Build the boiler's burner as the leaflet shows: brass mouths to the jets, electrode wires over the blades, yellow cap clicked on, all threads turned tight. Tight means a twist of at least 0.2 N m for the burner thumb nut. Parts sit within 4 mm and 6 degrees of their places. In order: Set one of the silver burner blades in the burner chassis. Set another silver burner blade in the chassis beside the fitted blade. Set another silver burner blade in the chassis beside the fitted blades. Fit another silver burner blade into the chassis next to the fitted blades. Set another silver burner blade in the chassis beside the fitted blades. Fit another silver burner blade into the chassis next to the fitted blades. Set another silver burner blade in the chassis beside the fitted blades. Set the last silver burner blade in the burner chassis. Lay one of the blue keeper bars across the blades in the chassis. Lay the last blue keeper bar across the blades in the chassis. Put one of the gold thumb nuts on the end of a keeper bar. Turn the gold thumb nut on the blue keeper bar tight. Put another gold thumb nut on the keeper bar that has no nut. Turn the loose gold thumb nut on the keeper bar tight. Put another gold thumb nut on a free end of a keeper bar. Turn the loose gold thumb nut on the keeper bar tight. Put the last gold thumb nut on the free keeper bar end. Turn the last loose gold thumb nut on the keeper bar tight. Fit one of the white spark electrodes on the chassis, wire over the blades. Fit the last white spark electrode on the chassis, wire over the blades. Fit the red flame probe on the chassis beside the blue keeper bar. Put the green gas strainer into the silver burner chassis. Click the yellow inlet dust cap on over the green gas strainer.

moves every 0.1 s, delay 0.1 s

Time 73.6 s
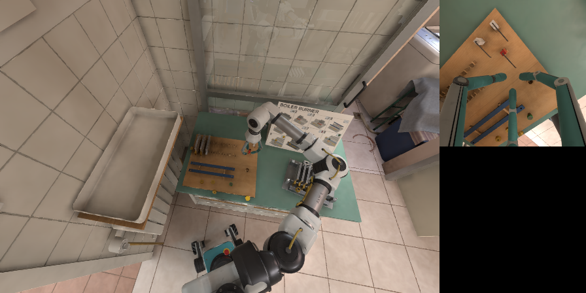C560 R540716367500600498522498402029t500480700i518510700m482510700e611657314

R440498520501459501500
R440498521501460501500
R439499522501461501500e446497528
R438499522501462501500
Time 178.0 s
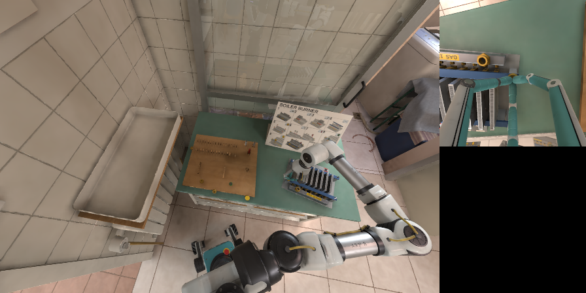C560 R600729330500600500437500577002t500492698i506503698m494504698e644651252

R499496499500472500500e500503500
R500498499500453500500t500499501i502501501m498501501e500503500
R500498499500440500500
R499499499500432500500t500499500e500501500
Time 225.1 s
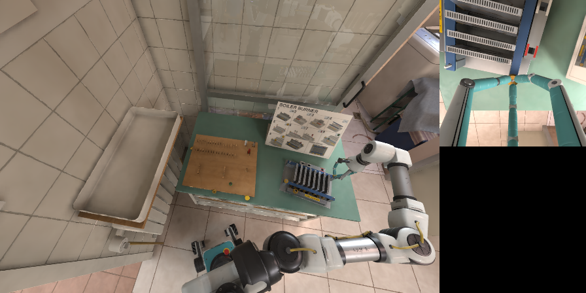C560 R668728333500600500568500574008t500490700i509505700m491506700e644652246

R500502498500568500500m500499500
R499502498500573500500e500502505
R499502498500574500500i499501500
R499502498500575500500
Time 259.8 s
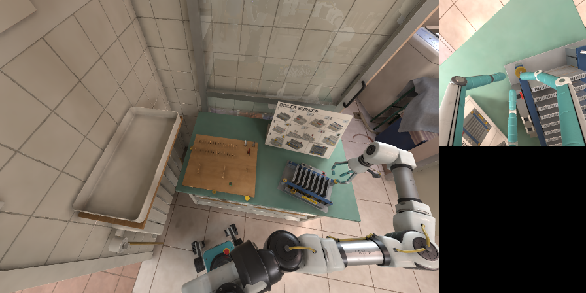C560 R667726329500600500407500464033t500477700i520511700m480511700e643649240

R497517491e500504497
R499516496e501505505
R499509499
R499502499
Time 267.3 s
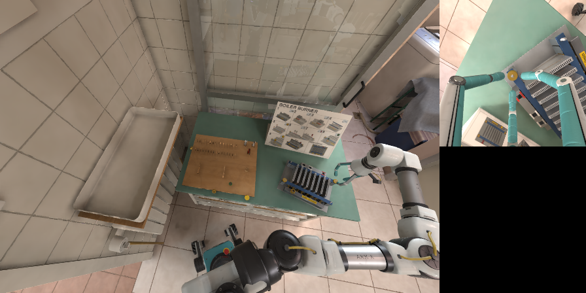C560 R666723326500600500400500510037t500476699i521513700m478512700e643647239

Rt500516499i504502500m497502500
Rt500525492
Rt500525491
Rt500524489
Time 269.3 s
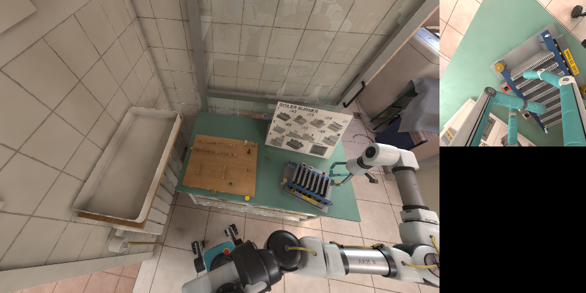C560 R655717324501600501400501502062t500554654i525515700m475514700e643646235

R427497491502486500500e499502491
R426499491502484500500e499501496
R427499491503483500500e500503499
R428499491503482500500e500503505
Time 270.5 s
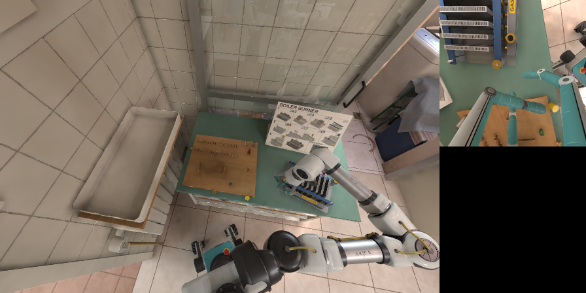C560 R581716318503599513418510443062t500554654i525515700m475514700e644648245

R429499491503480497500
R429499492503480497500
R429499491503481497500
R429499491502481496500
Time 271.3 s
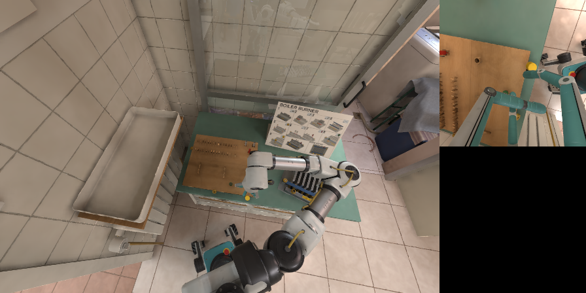C560 R533716313504598520454520414062t500554654i525515700m475514700e620657306

R425499490502484497500e412486560
R425500491502485496500e409469548
R427505493502487496500e414470536
R432514495502489497500e422485525
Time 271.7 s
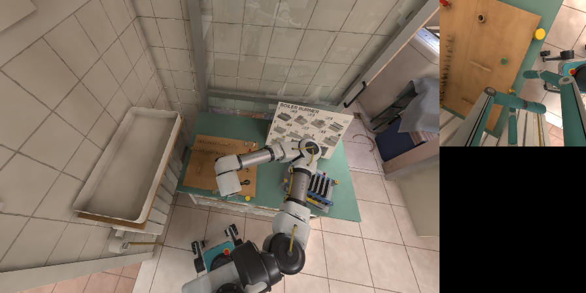C560 R508716310505597523472524407062t500554654i525515700m475514700e588653329

R450532501502492498500e448508515
R469546507501494500500e475523506
R488547510
R498538508
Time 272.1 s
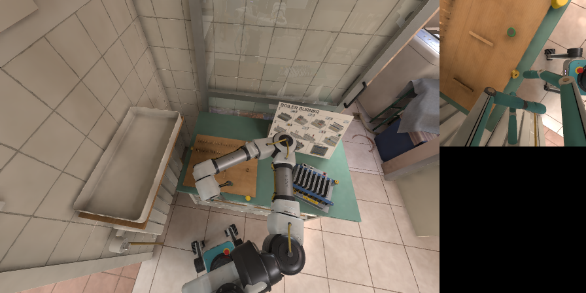C560 R493727312506597525481526405062t500554654i525515700m475514700e566652336

R501522505
R500510501
hold
hold
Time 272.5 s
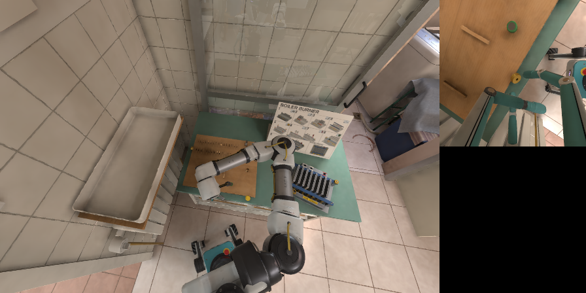C560 R493735314505597525482526405062t500554654i525515700m475514700e567658336

hold
R500503500
R501508502500499499500
R501512503
R501513503
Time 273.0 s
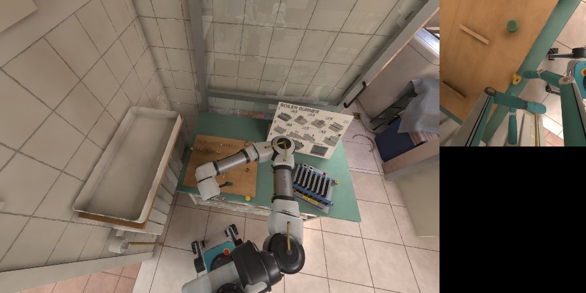C560 R493737314505597525482526405062t500554654i525515700m475514700e567658336

R500513502500499500500
R500512502
R500508501501499500500
hold
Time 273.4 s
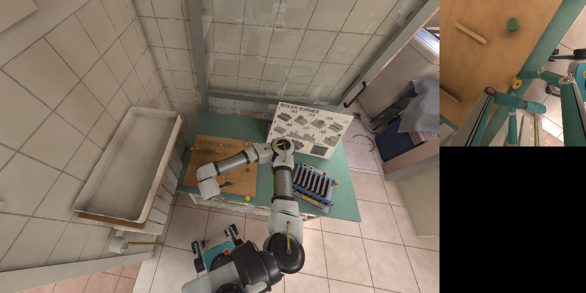C560 R493742315505597525483526405062t500554654i525515700m475514700e568661336

hold
hold
Ri490494499m510494499
hold
Ri492495500
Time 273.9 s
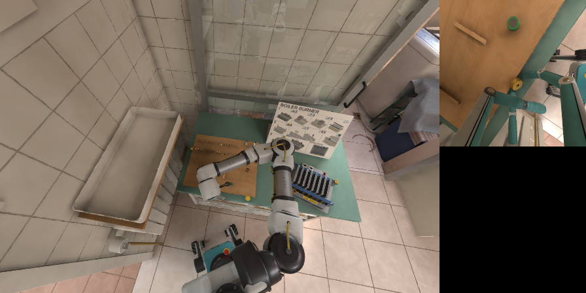C560 R493743315505596526484526405059t500554654i523514700m477513700e568661336

hold
Ri496498500m505499500
Ri494497499m506498500
Ri492497499m508498500
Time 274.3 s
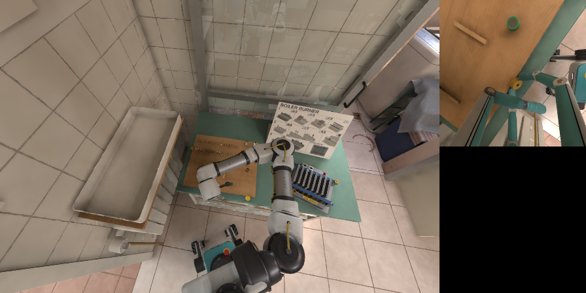C560 R493743315505596526484526405049t500554654i517510700m483509700e568662336

Ri491496498m509498498
Ri490497497m510498497
Ri489497496m511497495
hold
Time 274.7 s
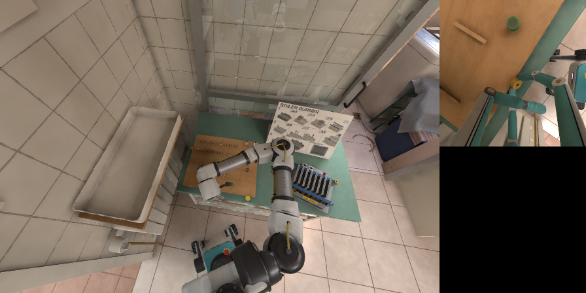C560 R493743315505597526484526405048t500554654i517509700m484509701e568661336

hold
hold
hold
R499498499
R499492499
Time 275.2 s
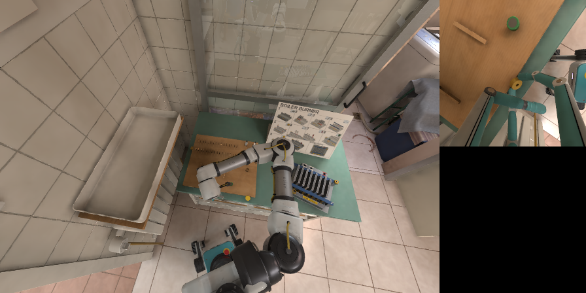C560 R493743315505597526484526405047t500554654i516508700m484508699e568661336

R500485499499500500500
R502478502494500501500
R504476506488500502500
R506481512480500503500
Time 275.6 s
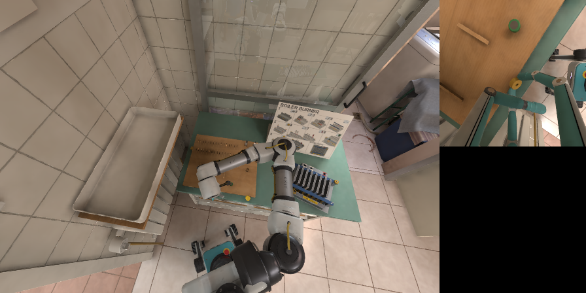C560 R493739315505597524484524404047t500554654i516508700m484508699e570660335

R507488516474500504500
R508495518471500505500e541510485
R508498519470500506500e534514486
R508500518470500507500e523515489
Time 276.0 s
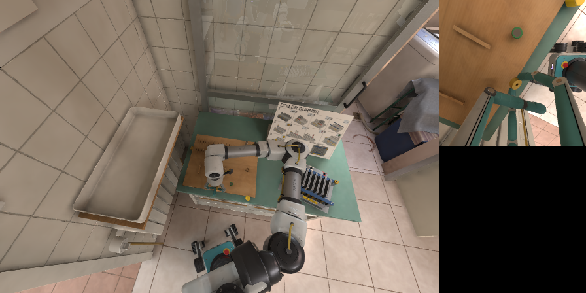C560 R495734319501600497483497401047t500554654i516508700m484508699e583660332

R508501518469500506500
R508503518470500506500
R508506518471500505500
R507513515476500505500
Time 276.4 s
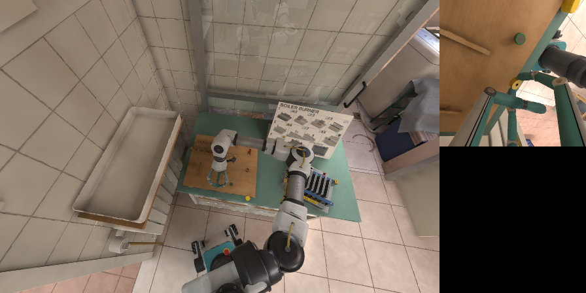C560 R497734323494592461485460410047t500554654i516508700m484508699e588666328

R505521511482500503500
R503524506489500502500
R501522501
R500514499
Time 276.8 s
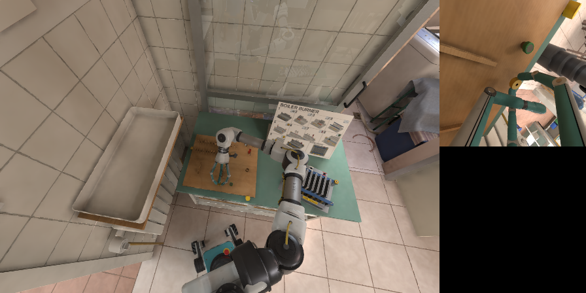C560 R499740326490579439487438422047t500554654i516508700m484508699e585674328

hold
hold
hold
hold
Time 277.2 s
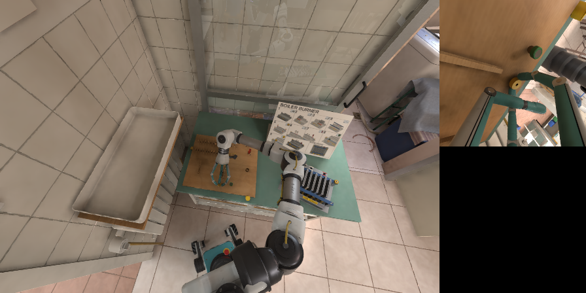C560 R499743326489578438487437423047t500554654i516508700m484508699e585676328

Ri513507500m486508500
Ri514508499m487507499
Ri514508499m487507498
Ri504503500m495503500
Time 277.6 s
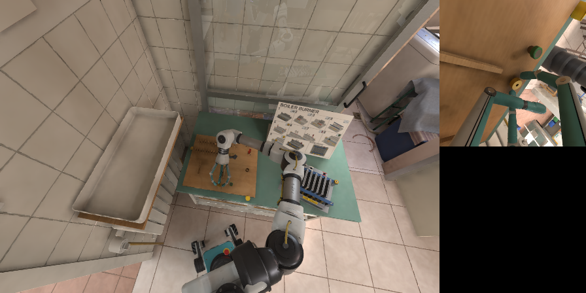C560 R499743326489578438487437423060t500554654i525513699m475513699e585675328

Ri497500501m501500501
Ri495499501m504499502
hold
Ri498499500
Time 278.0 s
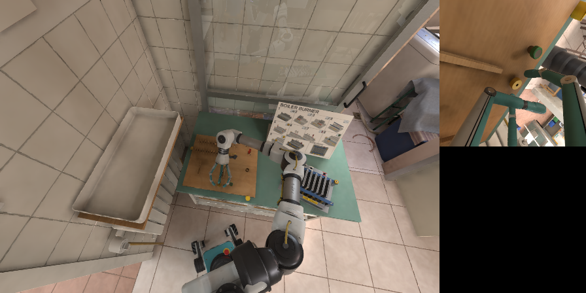C560 R499743326489578438487437423065t500554654i527515700m472515699e585675328

Rm501500500
Rm501500500
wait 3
R499498499
R499493499
R499486499
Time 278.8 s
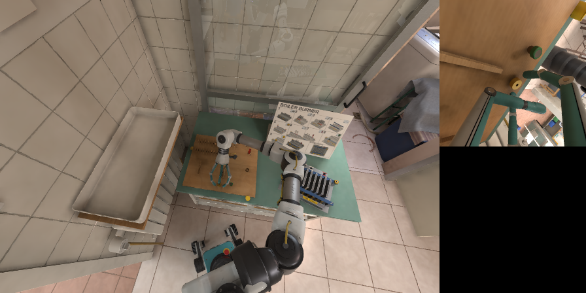C560 R499743326489578438487437423062t500554654i525514700m475515699e585675328

R500480499
R500478499
R500483499
hold
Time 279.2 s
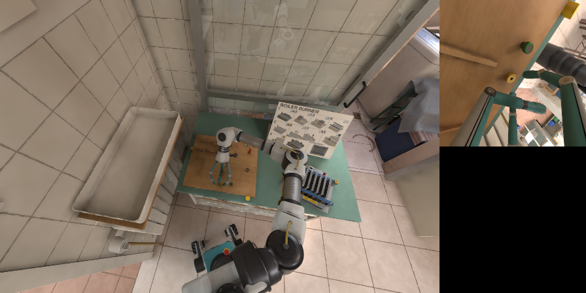C560 R499737326489578438487437423062t500554654i525514700m475515699e585673328

hold
hold
R498496495511499499500t500473525i491495500m509495500
R498494491522499497500t500430543i496498500m504497500
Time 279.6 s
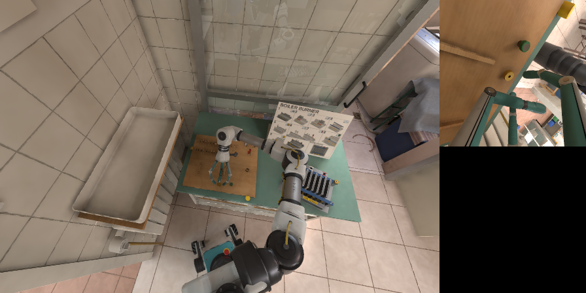C560 R499736326489578439487438423061t500553655i525514700m475514699e585673328

R497492486535497495500t500433538i498499500m502499500
R497492484542497494500t500452518i502501500
R496493485541496494500
R496494487535497495500t500494501
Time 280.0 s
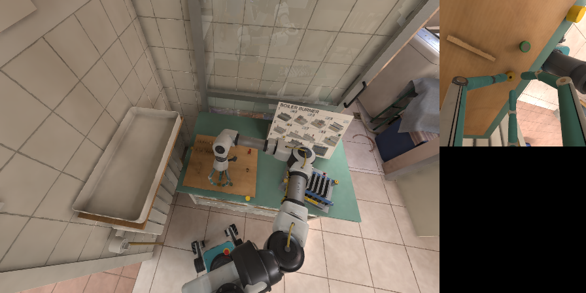C560 R499736324496597474487474404035t500478699i521512700m479512700e589665328

R497496491522498497500
hold
R500499498
hold
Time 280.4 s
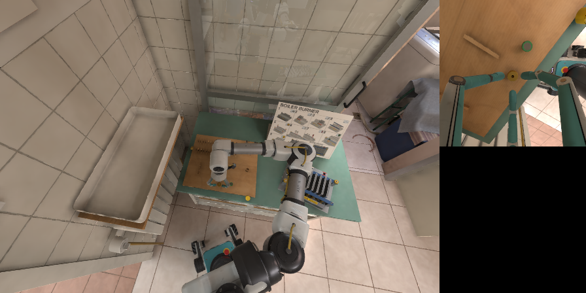C560 R499735324500600500489500401037t500475699i521512700m479512700e587660330

hold
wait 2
R500504499501500500500
R500509499
R500513499e502503499
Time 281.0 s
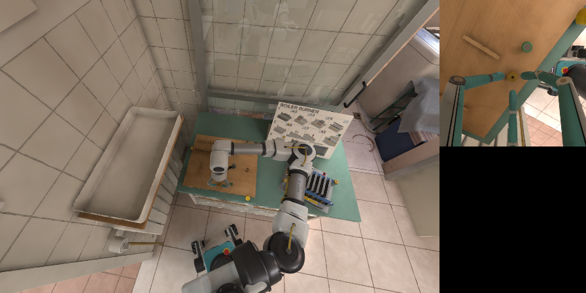C560 R499736324500600500489500401037t500475699i521512700m479512700e587660329

R499513499
R499513499
R500512499
R500508499
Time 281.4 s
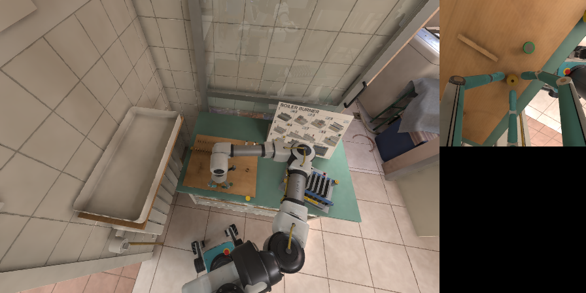C560 R499740324500600500489500401037t500475699i521512700m479512700e587661329

hold
R499501499
hold
hold
Rt500505500i496498500m504497500
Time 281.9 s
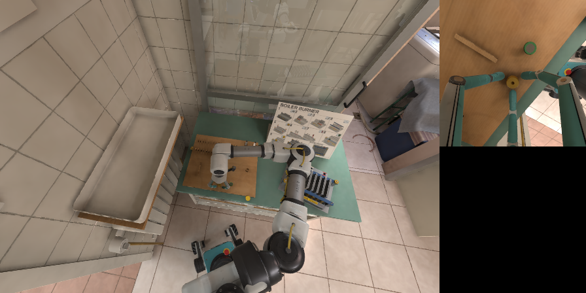C560 R499742324500600500489500401037t500475699i522512699m479512699e587662329

Rt500510500i492495500
Rt500505500i495498500
Rt500505500i495497500m504498500
Ri495497500m504498500
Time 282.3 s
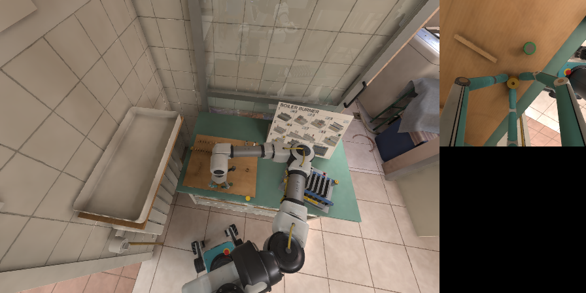C560 R499742324500600500489500401026t500483699i518510700m483510699e587662329

Rt500502499i496498499m503499499
Rt500508497i488493496m510494496
Rt500514495i482490493m517489493
Rt500516495i480489492m519488492
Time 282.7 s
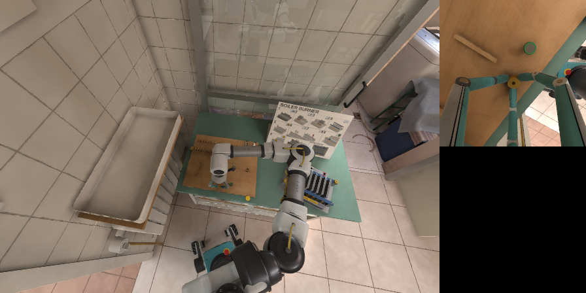C560 R499742324500600500489500401020t500485699i516509699m486509699e587662329

hold
R500497499t500514495m518488492
R500495499
R499491499m518487492
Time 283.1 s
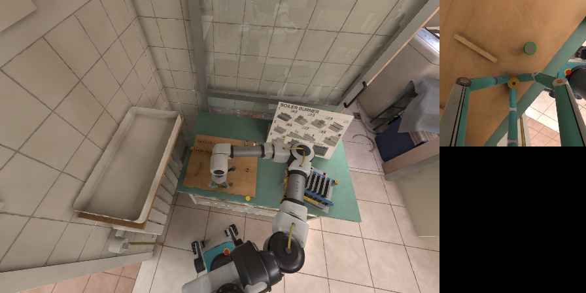C560 R499742324500600500489500401019t500486698i515509699m486509699e587662329

R499487499
R499481499
R499473498
R502461498
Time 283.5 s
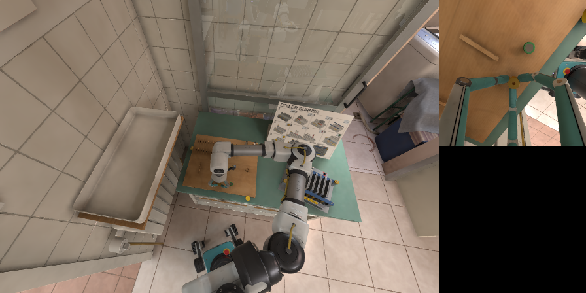C560 R499738324500600500489500401019t500486698i515509699m486508699e587661329

R505446497500499499500
R519443495
R541452490500498500500e543479477
R563469487500497500500
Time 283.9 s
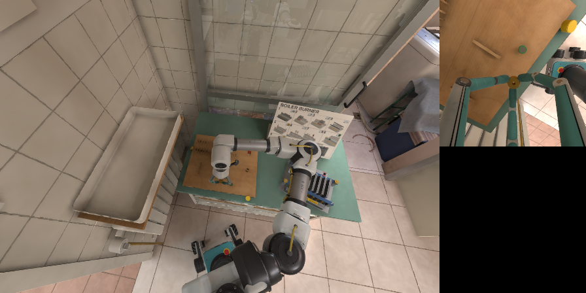C560 R503721323500600501490501401019t500486698i515509699m486508699e590655329

R576484485500496500500
R580493484499496500500
R580498483499496499500
R579499483499495499500
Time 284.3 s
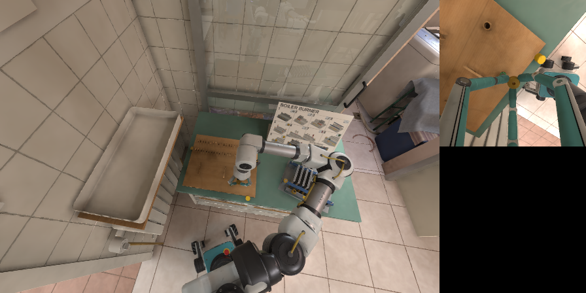C560 R528715319499600500494500400019t500486698i515509699m486508699e613652313

R579499483500495499500i482488492
R579499484500494499500
R579498483500494499500
R579498483500494499500e533505398
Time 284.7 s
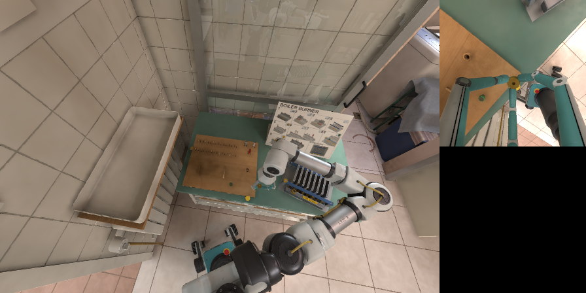C560 R555715313499600500501500400019t500486698i515508699m486508699e635654283

R579499483500494499500e523507398
R579499484500494499500e513508404
R580500484500494499500e504508411
R580498484500494499500e498506418
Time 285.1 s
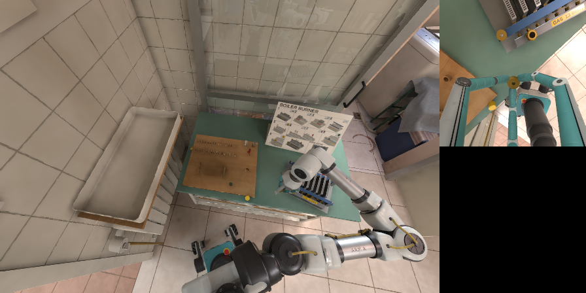C560 R583716309500600500508500400019t500486698i515508699m486508699e644656249

R580499483500494500500e493496425
R580499483500495499500e490489436
R580499484500495499500e489490448
R580498484500495499500e490496459
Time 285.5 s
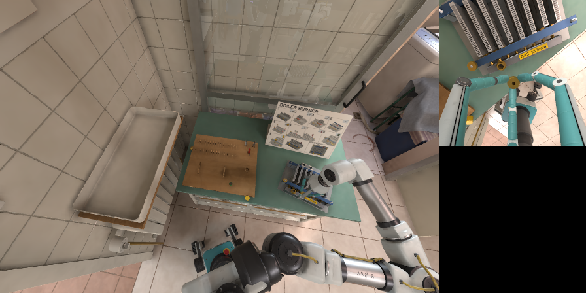C560 R610716304499600500514500401019t500486698i515508699m486508699e642655223

R580498484500495499500e491500469
R577504484500496499500e493502478
R572513485500496499500e494504483
R557522489e496506489
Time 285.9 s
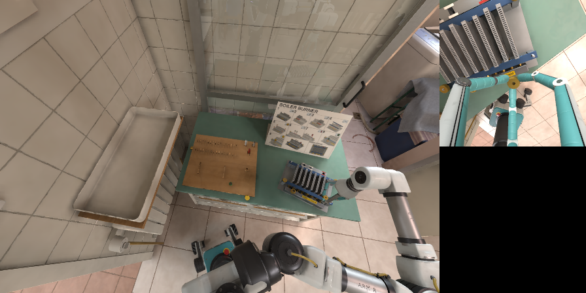C560 R638717299499600500519500402019t500486698i515508699m486508699e639655211

R536528492e498508495
R517524496i482489493m518486492e500508500
R505515498
hold
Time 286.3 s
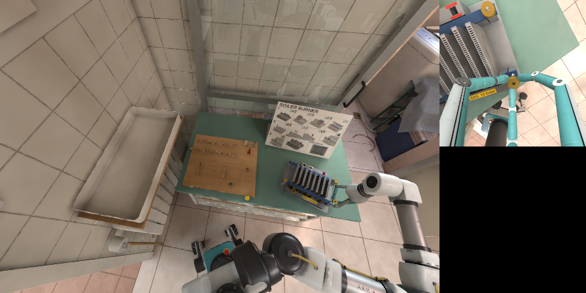C560 R650725296499600500521500402019t500486698i514508699m485507699e637657207

hold
hold
R499498500
Rt499514495i484488493m519488492
hold
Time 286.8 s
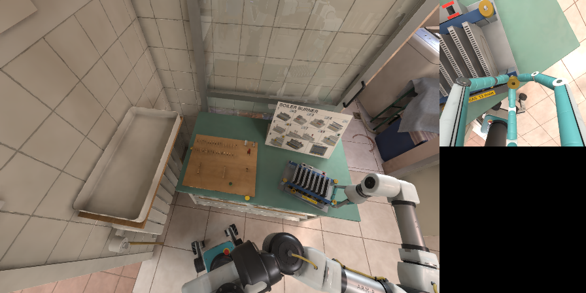C560 R651727296500600500521500402019t500486698i514509699m485507699e637657207

R499498501
hold
hold
hold
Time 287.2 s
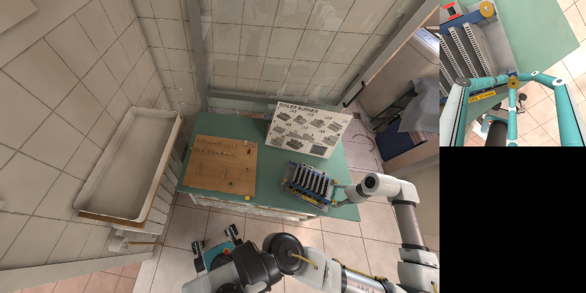C560 R651726297500600500521500402019t500486698i515508699m486508699e637657208

hold
R499501500501499500500
R498504500
R498505500
R499504500
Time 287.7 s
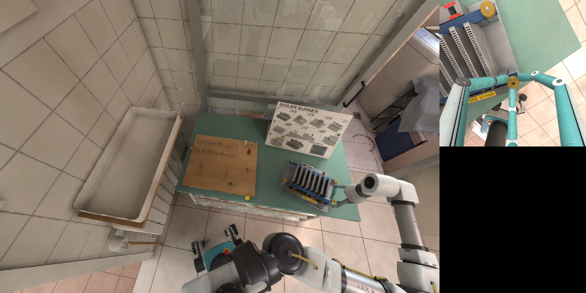C560 R651727297500600500522500402019t500486698i515508699m486508699e637658207

R499504500
R499505500
hold
hold
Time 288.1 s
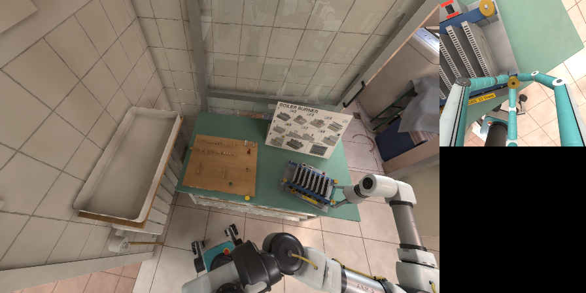C560 R650730297500600501522501402019t500486698i515508699m486508699e637658207

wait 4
R499499499t499515495i483490494m519486492
hold
hold
R499502499
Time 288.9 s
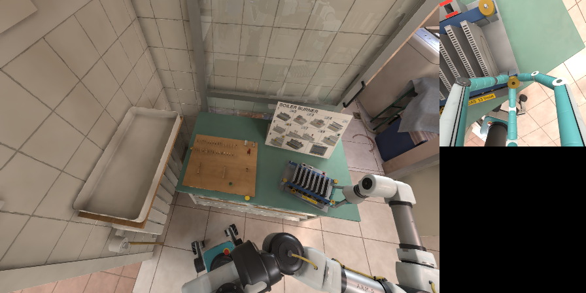C560 R650730297500600501522501402019t500486698i515508699m486507699e637658207

R499504499500502499500
R499505499499508499500
R499503499500517499500e501504504
R499501499500533500500t499514495i484489493
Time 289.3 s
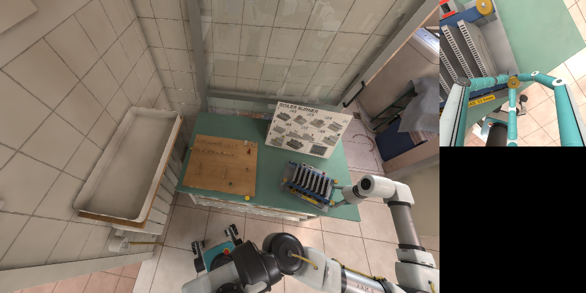C560 R650731297500600500519500402019t500486698i515508699m486507699e637658207

R499500499500548500500e501506503
R500500500500558500500
R500500500500563500500t499515495i483492494m517486492e501506503
R500500500500564500500
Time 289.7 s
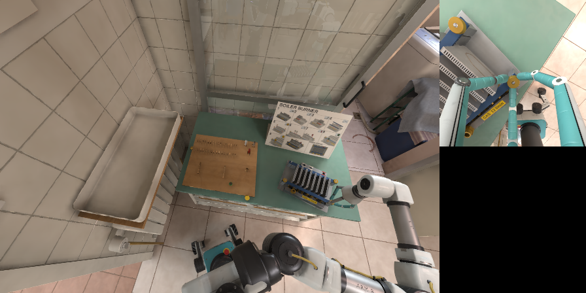C560 R651732297500600500471500404019t500485698i516506699m487508699e637659208

R500500499500560500500e501505504
R500500499500542500500
R500500499500522500500
hold
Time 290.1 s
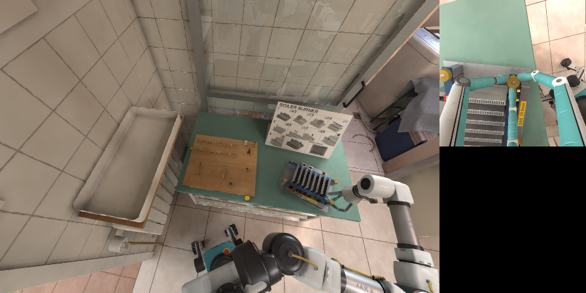C560 R651731297500600500417500444019t500485698i516507699m487507699e637660208

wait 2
Rt499511497i487494496m513489494
Rt500504499i496498499m504496498
Rt500499500i501500500m499500500
Rt500499500i501501500m499500500
Rt500498500i502501500m499501500
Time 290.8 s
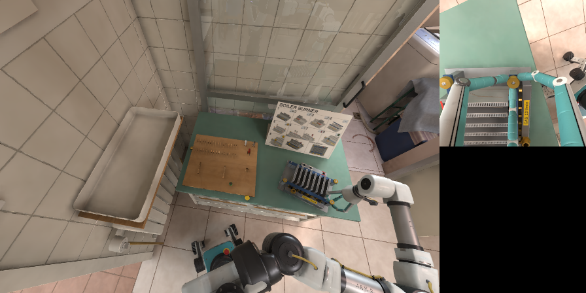C560 R651732297500600500414500449022t500484699i517508699m485508699e637660208

Rt500498500i502501500m498501500
Rt500498500
hold
R499498500t500498500i500501500m499501500
R499495500t500498500m498501500
R499491500i500501500
